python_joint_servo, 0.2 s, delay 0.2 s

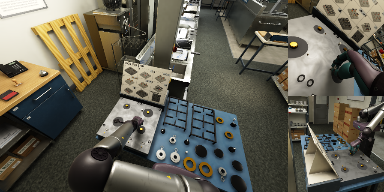R joints -99 65 -45 106 30 9 49, 359 378 99, 0 0 -100, 100 2 0, 2, tips 15 38 124, 24 54 125, 6 55 126, -10 43 56, -22 42 51. Torso joints 823. Base. Camera 14 184 886, 62 23 -75, 35 -94 0
arm.servo_j([-1.726, 1.143, -0.792, 1.858, 0.516, 0.152, 0.859])
arm.gripper.move(0.002)
arm.move_thumb(0.015, 0.038, 0.124)
arm.move_index(0.024, 0.054, 0.125)
arm.move_middle(0.006, 0.055, 0.126)
arm.move_ring(-0.010, 0.043, 0.056)
arm.move_little(-0.022, 0.042, 0.051)
torso.move(0.823)
base.move(0.000, 0.000, 0.000)

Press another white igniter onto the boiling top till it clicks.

arm.servo_j([-1.719, 1.149, -0.787, 1.854, 0.517, 0.147, 0.858])
arm.gripper.move(0.000)
arm.move_thumb(0.016, 0.050, 0.120)
arm.move_index(0.022, 0.049, 0.123)
arm.move_middle(0.006, 0.047, 0.122)
arm.move_ring(-0.010, 0.044, 0.055)
